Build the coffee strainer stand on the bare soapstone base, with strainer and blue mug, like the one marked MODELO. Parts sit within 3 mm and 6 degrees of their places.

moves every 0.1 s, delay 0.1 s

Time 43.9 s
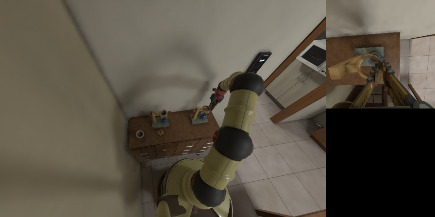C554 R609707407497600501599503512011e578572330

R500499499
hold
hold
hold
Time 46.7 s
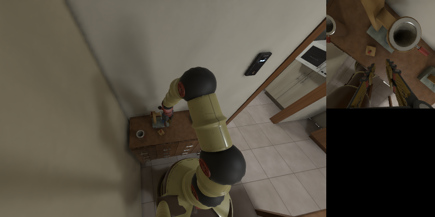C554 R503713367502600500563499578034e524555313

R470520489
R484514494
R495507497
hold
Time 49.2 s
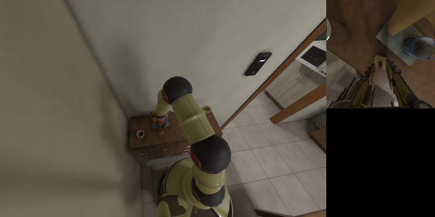C554 R492734363500600500563500578034e511570322

hold
hold
hold
hold
hold
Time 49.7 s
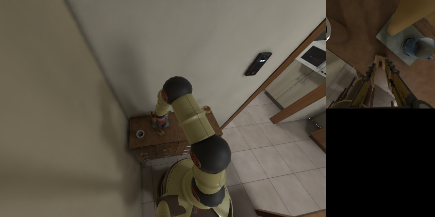C554 R492734363500600500563500578024e511570322

hold
hold
hold
hold
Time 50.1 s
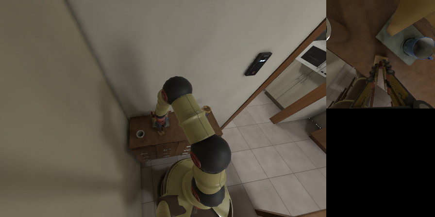C554 R492734363500600500563500578010e511570322

hold
R501497499
R501491500
R501483500
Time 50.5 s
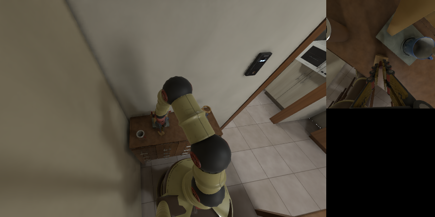C554 R492734363500600500563500578010e511570322

R504474500500498500500
R508467503500496500500
R521463509499493500500
R534463516499489499500
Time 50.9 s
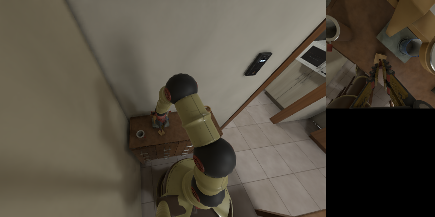C554 R493724363500600500561500580010e515563317

R545464521499486499500
R551466523499486498500
R554468524499486498500
R555469525499485498500
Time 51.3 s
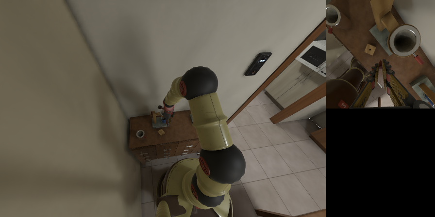C554 R510709372501600499545500589010e527555314

R555471525500485498500
R556472525500486498500
R556473525500486498500
R557475526500485498500
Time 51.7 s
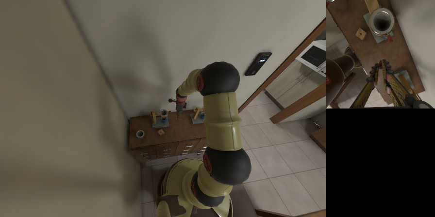C554 R533697383503600499525500597010e538551312

R558478527500484497500
R558480527500484497500
R553485524500485498500
R546491521500486498500
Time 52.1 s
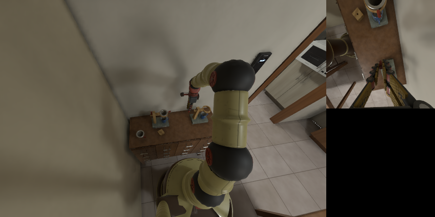C554 R557687394505600500502500600010e548551314

R532499514501489498500
R519503508501493498500
R507503502501496499500
hold
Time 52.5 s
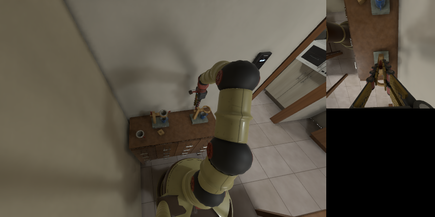C554 R572686401507600501486500599010e554553318

hold
hold
hold
hold
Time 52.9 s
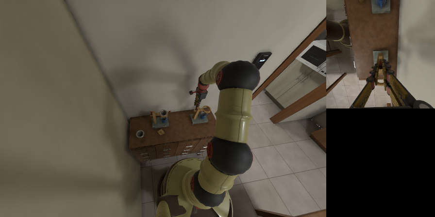C554 R572687401507600502485499599010e554553318

hold
hold
R499498498
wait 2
Re500500510
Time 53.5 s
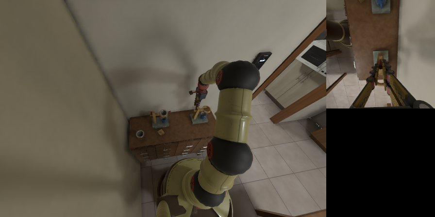C554 R572687401507600502485499599010e554553318

hold
hold
R500501498501500499500
R499502497
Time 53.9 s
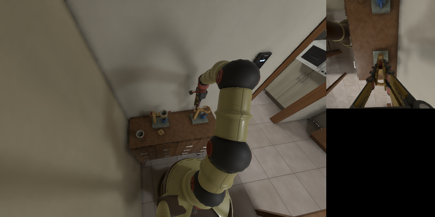C554 R572687401507600502485499599010e554553318

R499504497501500499500
R500505498501500500500
R501506499
R502506500500500502500
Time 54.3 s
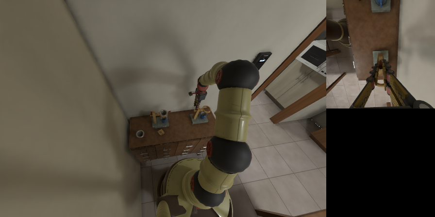C554 R572689401508600503485498599010e554553319

R502507500500500504500
R503508500500500506500
R502507499500500504500
R501506498
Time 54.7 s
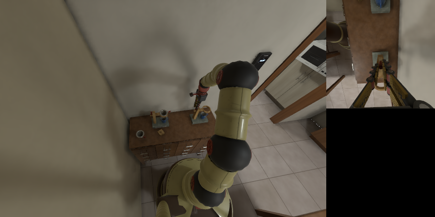C554 R573693401503600503485498599010e557556321

R499503498500500500500
hold
hold
hold
